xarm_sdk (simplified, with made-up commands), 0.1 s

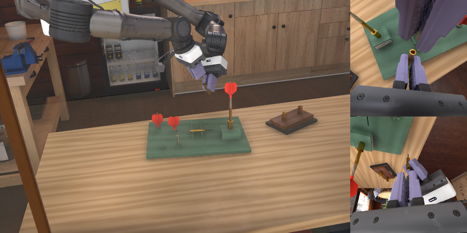R 505 26 196, 18 39 -90, -93 36 -3, 7. L 517 68 133, 27 -66 -70, -96 -13 -25, 7. Base. Camera 1176 -883 620, -58 67 -46, 78 63 -6
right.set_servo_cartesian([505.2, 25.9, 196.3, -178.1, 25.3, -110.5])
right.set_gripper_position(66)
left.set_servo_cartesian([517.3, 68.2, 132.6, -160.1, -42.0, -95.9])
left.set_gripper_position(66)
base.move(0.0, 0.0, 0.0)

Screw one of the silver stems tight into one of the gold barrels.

right.set_servo_cartesian([509.0, 30.6, 184.3, -178.0, 25.3, -110.4])
right.set_gripper_position(62)
left.set_servo_cartesian([517.3, 68.3, 132.7, -160.1, -42.0, -95.9])
left.set_gripper_position(0)
